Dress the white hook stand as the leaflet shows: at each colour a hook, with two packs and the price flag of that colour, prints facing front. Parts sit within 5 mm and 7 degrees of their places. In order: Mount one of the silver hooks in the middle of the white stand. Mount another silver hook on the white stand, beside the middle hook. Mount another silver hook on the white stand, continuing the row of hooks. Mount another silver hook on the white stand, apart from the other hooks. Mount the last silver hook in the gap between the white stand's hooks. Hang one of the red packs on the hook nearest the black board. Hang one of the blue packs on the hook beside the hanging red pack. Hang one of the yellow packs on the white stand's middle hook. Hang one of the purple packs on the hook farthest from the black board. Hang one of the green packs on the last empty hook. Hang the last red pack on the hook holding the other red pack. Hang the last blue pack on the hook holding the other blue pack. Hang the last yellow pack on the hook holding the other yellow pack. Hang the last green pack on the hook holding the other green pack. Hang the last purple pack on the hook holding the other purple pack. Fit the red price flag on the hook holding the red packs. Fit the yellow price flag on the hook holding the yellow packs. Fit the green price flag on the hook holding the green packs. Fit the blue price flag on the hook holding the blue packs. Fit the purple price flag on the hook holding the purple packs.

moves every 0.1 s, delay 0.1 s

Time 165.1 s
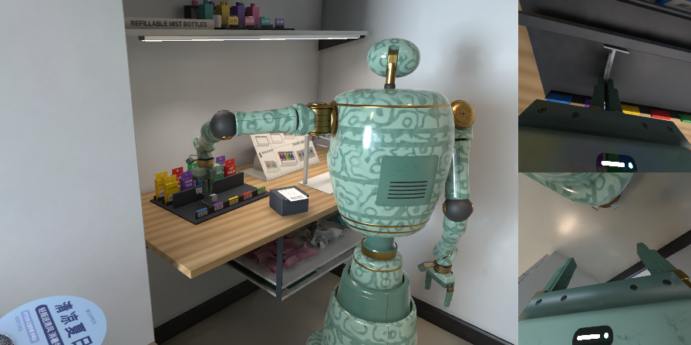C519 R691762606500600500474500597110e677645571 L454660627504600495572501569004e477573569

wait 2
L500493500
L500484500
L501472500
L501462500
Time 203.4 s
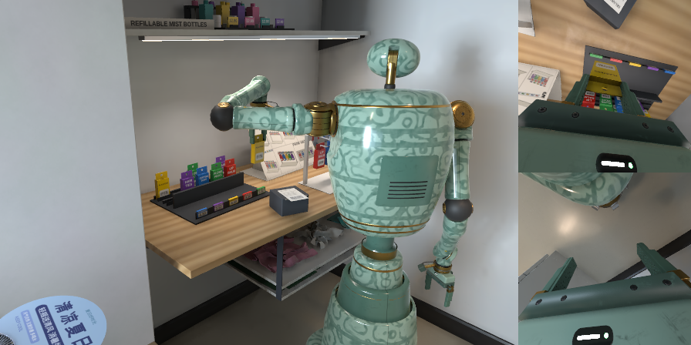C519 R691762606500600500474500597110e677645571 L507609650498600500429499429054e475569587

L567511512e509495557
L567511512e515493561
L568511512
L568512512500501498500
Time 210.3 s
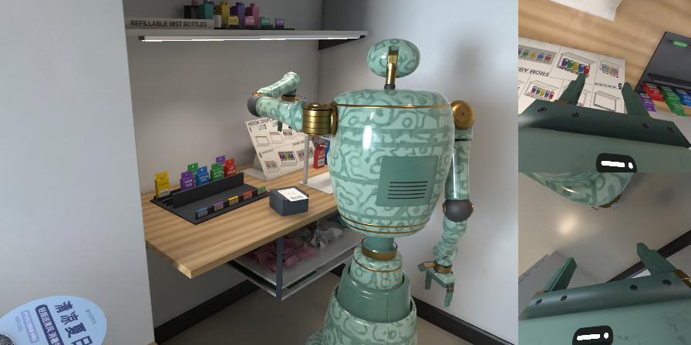C519 R691762606500600500474500597110e677645570 L532611713493600507429500429066e504570648

L437517489501499502500
L438516489501499502500
L437517489502499502500
L437517489
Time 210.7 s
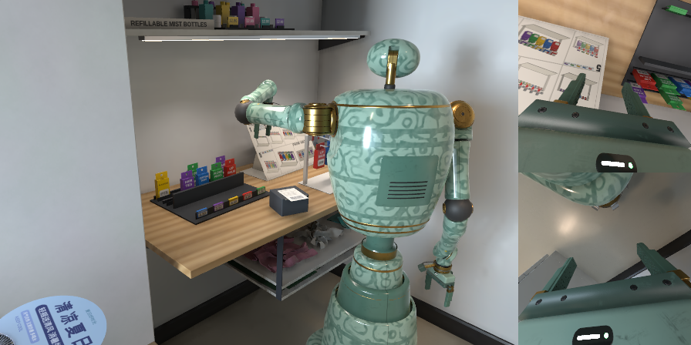C519 R691762606500600500474500597110e677645570 L508617709492599508430500429066e493575636

L437517489501500502500
L438517490501500502500
L439518490502499502500
L446519491
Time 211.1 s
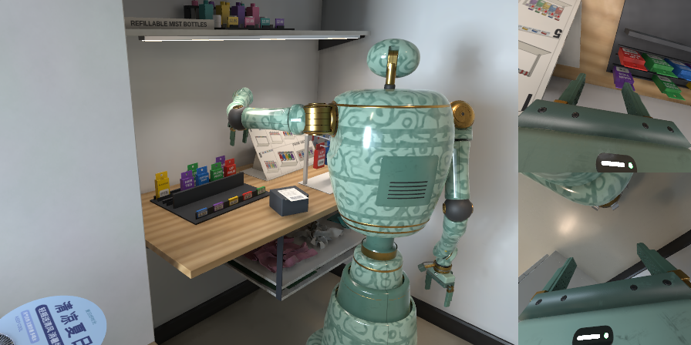C519 R691762606500600500474500597110e677645570 L478626704490599510430500429066e487579627

L455519492501499502500
L471517496
L485514498501500501500
L495508500
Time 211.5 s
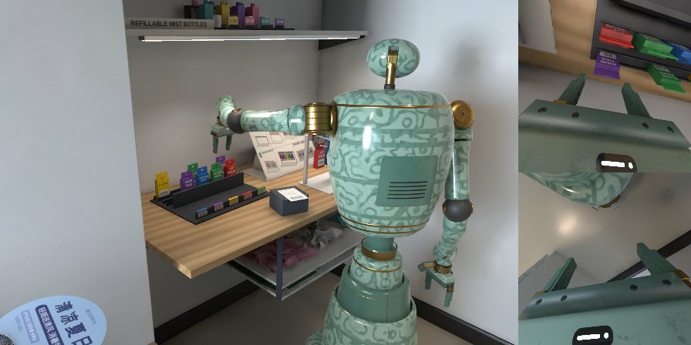C519 R691762606500600500474500597110e677645570 L461634702488599511431500428066e486582625

L499503500
hold
hold
hold
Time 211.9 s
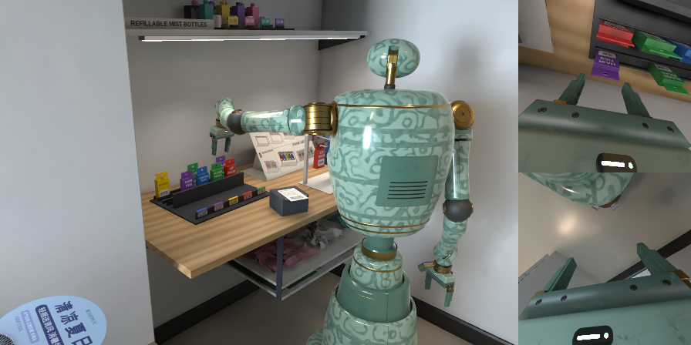C519 R691762606500600500474500597110e677645570 L460635702488599512431500428066e486583625

L501503499501500501500
L501508499
L501516499501500500500
L501521500501500500500
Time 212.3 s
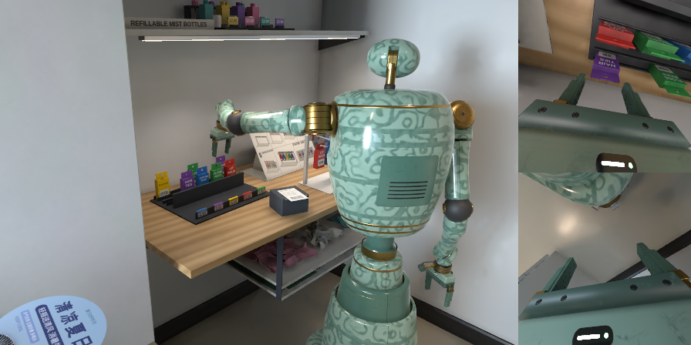C519 R691762606500600500474500597110e677645570 L461638701487598513431500428066e486583624

L501519500
L501514499
L500508499
L500503500
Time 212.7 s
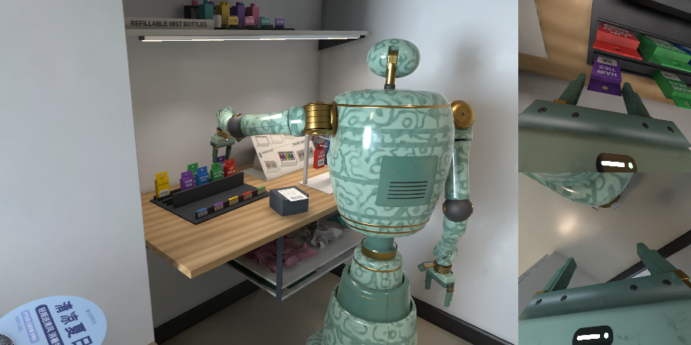C519 R691762606500600500474500597110e677645570 L461645701487598514431501428066e486586624

hold
hold
L500499500500500500481
hold
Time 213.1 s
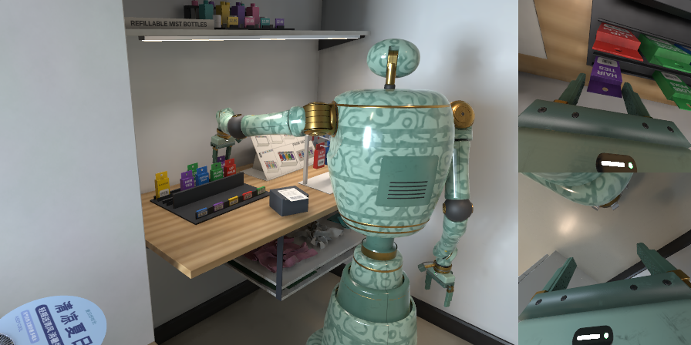C519 R691762606500600500474500597110e677645570 L461646701487598514431501428066e486587624

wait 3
L500500499500500500490
hold
hold
L500494500
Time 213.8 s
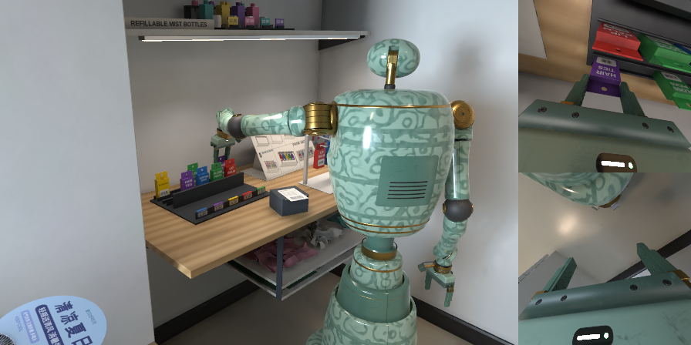C519 R691762606500600500474500597110e677645570 L461646701487598514431501428054e486587624

L500486500
L500472500
L501460499
L505452498
